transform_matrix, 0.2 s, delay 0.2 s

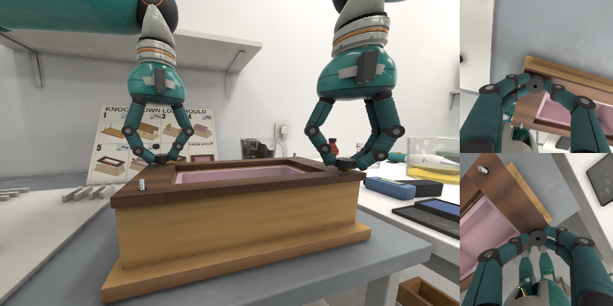R 450 -139 132, 3 -1 -100, -23 -97 0, 21, tips 0 -19 145, 12 19 146, -12 20 146. L 457 167 131, -1 2 -100, 57 -82 -2, 21, tips 0 20 145, 12 -18 146, -12 -19 146. Base. Head 7 9. Camera 196 10 174, 98 11 -15, 12 -99 0
right matrix: 0.974 -0.227 0.025 0.450 -0.227 -0.974 -0.005 -0.139 0.026 0.000 -1.000 0.132; gripper: 0.021; thumb: 0.000 -0.019 0.145; index: 0.012 0.019 0.146; middle: -0.012 0.020 0.146
left matrix: 0.820 0.572 -0.012 0.457 0.572 -0.820 0.018 0.167 0.001 -0.021 -1.000 0.131; gripper: 0.021; thumb: 0.000 0.020 0.145; index: 0.012 -0.018 0.146; middle: -0.012 -0.019 0.146
base: 0.000 0.000 0.000
head: 0.116 0.150

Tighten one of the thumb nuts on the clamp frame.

right matrix: 0.386 -0.922 0.015 0.451 -0.922 -0.386 -0.012 -0.138 0.017 -0.009 -1.000 0.132; gripper: 0.006; thumb: 0.000 -0.011 0.142; index: 0.012 0.013 0.144; middle: -0.012 0.012 0.144
left matrix: 0.943 -0.332 0.005 0.457 -0.332 -0.943 0.020 0.167 -0.001 -0.021 -1.000 0.131; gripper: 0.006; thumb: 0.000 0.012 0.142; index: 0.012 -0.011 0.144; middle: -0.012 -0.013 0.144
head: 0.114 0.150
